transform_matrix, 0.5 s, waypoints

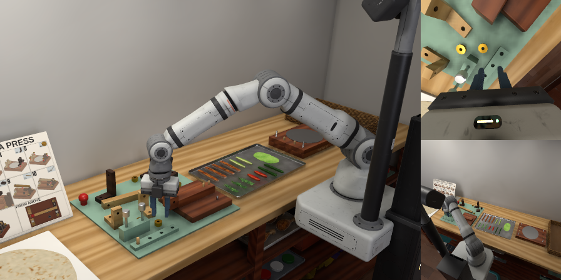R 400 575 89, 0 -1 -100, -77 -63 1, 30. Base. Camera -606 1355 890, 66 -64 -40, -69 -73 4
matrix: 0.632 -0.775 0.002 0.400 -0.775 -0.632 -0.013 0.575 0.011 0.007 -1.000 0.089; gripper: 0.030
base: 0.000 0.000 0.000

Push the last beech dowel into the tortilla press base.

matrix: 0.661 -0.751 0.002 0.389 -0.751 -0.661 -0.006 0.671 0.006 0.003 -1.000 0.070
